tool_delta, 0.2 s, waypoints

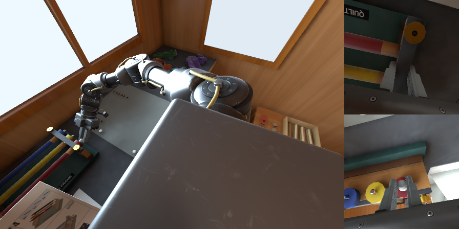R -446 608 311, -33 71 -62, 88 0 -47, 18. L -658 600 -16, 0 100 0, -48 0 -88, 22. Base. Head -64 53. Camera 704, 0 80 61, 100 0 0

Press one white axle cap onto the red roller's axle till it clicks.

R492501509500500500482 L500494500501500500478 B500500499
